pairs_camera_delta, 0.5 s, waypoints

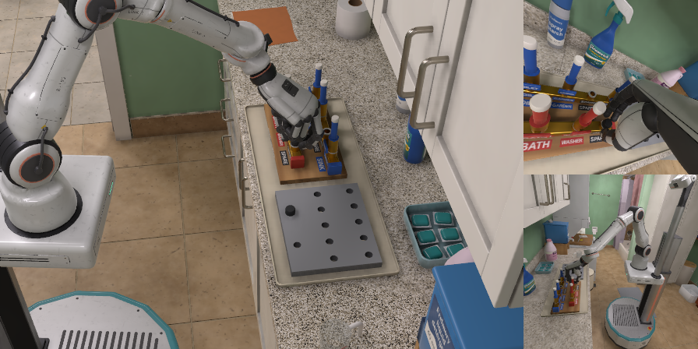R 84 -92 1880, -2 71 70, 93 28 -26, 26, tips 21 42 176, 34 89 178, 9 91 177, -14 59 82, -31 58 74. Camera 1352, 0 -71 -71

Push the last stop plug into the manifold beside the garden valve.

position x=-2 y=-13 z=-26 rotation rx=+0.5 ry=-2.5 rz=-1.8 grip=+3 thumb thumb_x=+0 thumb_y=-2 thumb_z=+0 index index_x=+0 index_y=+2 index_z=+0 middle middle_x=+0 middle_y=+1 middle_z=+0 ring ring_x=+0 ring_y=-1 ring_z=+10 little little_x=+0 little_y=-1 little_z=+8
